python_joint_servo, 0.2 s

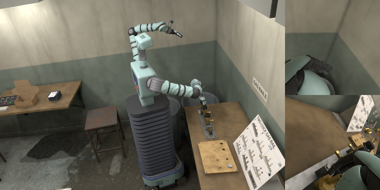R joints 65 24 -79 79 110 -142 -148, 448 -131 57, 0 0 -100, 3 -100 0, 31, tips 13 18 104, 18 61 105, 3 61 105. L joints 9 145 25 111 -82 65 -59, 427 239 597, 65 -55 -53, -41 -84 36, 81, tips 13 10 103, 18 -89 104, 3 -89 105. Torso joints 376. Base. Camera -292 -1665 1287, 12 84 -53, 96 -24 -16
right.servo_j([1.128, 0.420, -1.386, 1.384, 1.917, -2.477, -2.583])
right.gripper.move(0.031)
right.move_thumb(0.013, 0.018, 0.104)
right.move_index(0.018, 0.061, 0.105)
right.move_middle(0.003, 0.061, 0.105)
left.servo_j([0.152, 2.527, 0.438, 1.945, -1.435, 1.134, -1.026])
left.gripper.move(0.081)
left.move_thumb(0.013, 0.010, 0.103)
left.move_index(0.018, -0.089, 0.104)
left.move_middle(0.003, -0.089, 0.105)
torso.move(0.376)
base.move(0.000, 0.000, 0.000)

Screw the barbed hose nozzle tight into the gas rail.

right.servo_j([1.128, 0.419, -1.386, 1.383, 1.918, -2.477, -2.582])
right.gripper.move(0.024)
right.move_thumb(0.013, 0.022, 0.104)
right.move_index(0.018, 0.057, 0.105)
right.move_middle(0.003, 0.056, 0.105)
